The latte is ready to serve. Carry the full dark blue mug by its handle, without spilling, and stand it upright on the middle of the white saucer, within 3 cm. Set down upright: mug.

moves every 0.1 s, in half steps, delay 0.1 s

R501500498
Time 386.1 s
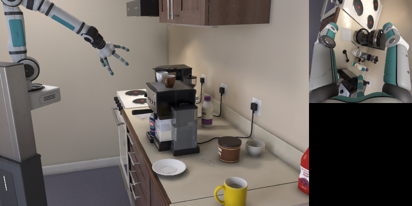C516 R443565700545566560589467469158t500410647i585472647m553573647r447573647l415472647e331474633

R502504494497502501500t500504500i496501500m498497500r502497500l504501500
R506510487493506500500t500507500i493502500m496494500r504494500l507502500
R509522478488512500500t500510500i491503500m494492500r506492500l509503500
R514534466484520499500t500510500i491503500m494492500r506492500l509503500
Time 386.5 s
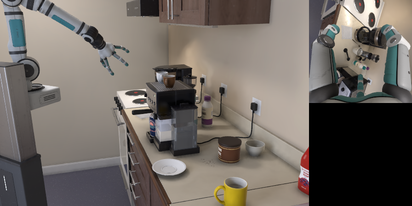C516 R444567697548569554588466466149t500417647i578474647m549567647r451567647l422474647e331474633

R518544457481524497500t500509500i490503500m494492500r506492500l510503500
R522554450480526494500t500506500i490504500m494491500r506491500l510504500
R522558447483524494500t500505500i490504500m494491500r506491500l510504500
R520556449485522493500t500505500i490504500m494491500r506491500l510504500
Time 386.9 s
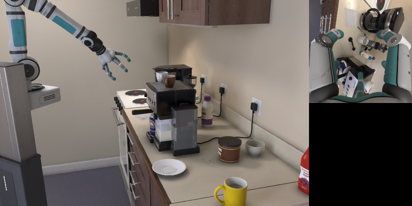C516 R448577688557573537581459457128t500426647i568478647m542558647r458558647l432478647e333474634

R517548454490518494500t500506500i490503500m494491500r506491500l510503500
R512532470493510496500t500507500i489503500m493491500r507491500l511503500
R506518480497506498500t500508500i489503500m493491500r507491500l511503500
R502512485t500509500i490503500m494492500r506492500l510503500
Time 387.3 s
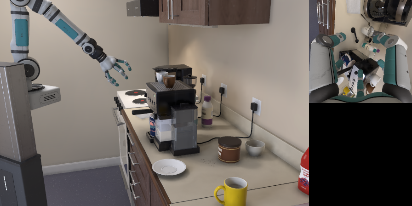C516 R452585681563573526574453452106t500434647i556482647m535547647r465547647l444482647e339474636

R501510487498504499500t500509500i496501500m497496500r503496500l504501500
R503510488t500509500i496501500m498497500r502497500l504501500
R505510489499502497500t500505500
R504510490t500505500
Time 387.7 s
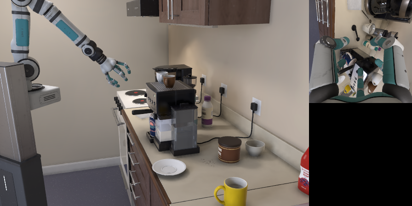C516 R452588678564573524573452451089t500445647i549484647m530541647r470541647l451484647e341474637

R503510492t500502499i497501499m498497499r502497499l503501499
R502510489501502498500t500508499i490504498m493491498r507491498l510504498
R503510488t500502500i501500500m500500499r500500499l499500500
R503508488i503499500m502502500r498502500l497499500
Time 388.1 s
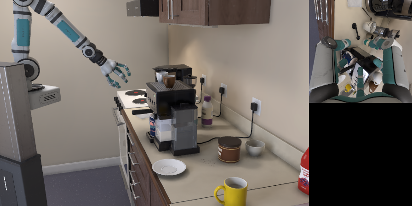C516 R453590676566572522571451450075t500452646i543486646m526536646r474536646l457486646e343475637

R503508488501502498500
R503510488i502499500l498499500
R507524474501504498500
R511540457502506497500
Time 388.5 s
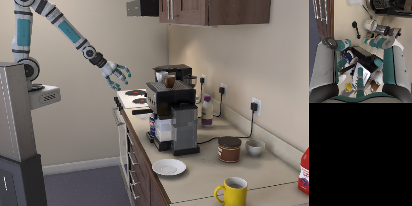C516 R454593673567571521570450448083t500450647i547485646m529540646r471540646l453485646e346475638

R513552446505506496500
R511556438509506496500
R509556434511504498500
R505552437514502500500
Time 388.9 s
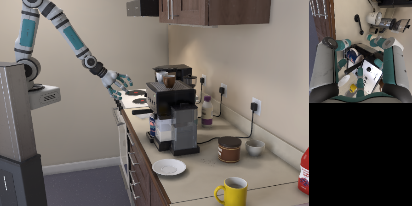C516 R456604662569569522566451443083t500450647i547484646m530540646r470540646l453484646e354476638

R499544445515502502500
R495530459511500502500
R496516473507500500500
R498506489
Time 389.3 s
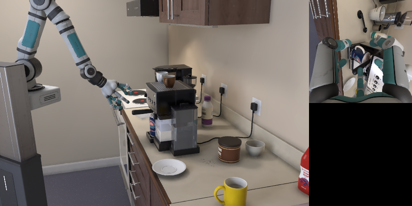C516 R456612651569567529567458438083t500450647i547484646m530540646r470540646l453484646e367480634

hold
R499498502500500500500
hold
hold
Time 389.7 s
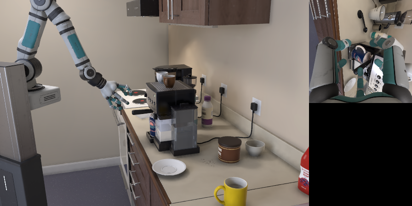C516 R456613651569567529567458438083t500450647i547484646m530540646r470540646l453484646e367480634

hold
R504504500502504501500t500501499i499500500m499500500r501500500l501500500
R509508501503510502500t500505499i496501500m497497500r503497500l504501500
R515514502504518500500t500508500i493503500m495494500r505494500l507503500
R521518504506524502500t500510500i490503500m494492500r506492500l510503500
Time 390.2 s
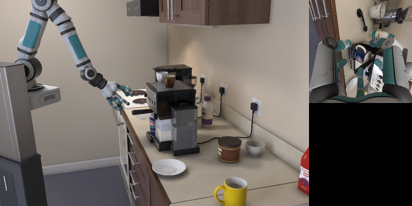C516 R458614651570567527564460434079t500453646i546485646m528539646r472539646l454485646e369480634

R527522505509528501500t500511500i489504500m493491500r507491500l511504500
R529524507511532502500t500511500i489504500m493491500r507491500l511504500
R529526507512534500500t500511500i489504500m494491500r507491500l511504500
R531528508512534500500t500510500i489504500m494491500r506491500l511504500
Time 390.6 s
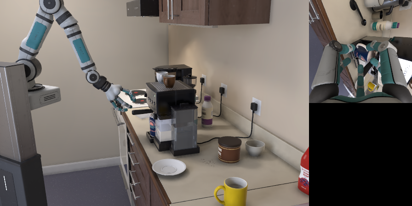C516 R465620652574566514545467417050t500468646i532490647m520527646r481527646l468490647e378485639

R532528506512534500500t500504499i494502498m497495498r503495498l506502498
R533528504512536500500t500514494i480506491m488483491r512483491l520506491
R533528504511536498500t500501500i499500500m499499500r501499500l501500500
R533528507511534498500t500500502i501499503m500501503r500501503l499499503
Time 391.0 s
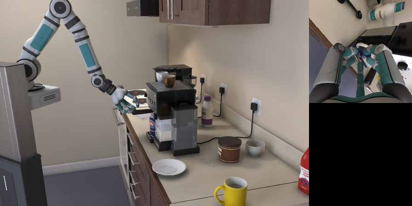C516 R471626653575566502525474407025t500479643i519494642m512516642r488516642l481494642e385489644

R535530505511534498500t500505498i493502497m496494497r504494497l507502497
R536532504511534498500t500498502i503499502m502503502r498502502l497499502
R537534502509532496500t500498501m502502501
R535532501509526496500
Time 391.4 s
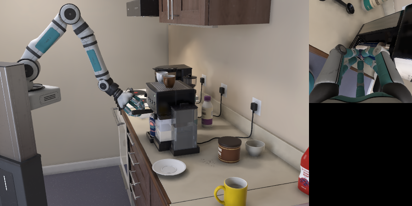C516 R479633654575565488500481402025t500478645i519494644m512516644r488516644l481494644e393497650

R530526498507518497500i503499501l497499501
R525520494503510499500
R514510497m500501501
hold
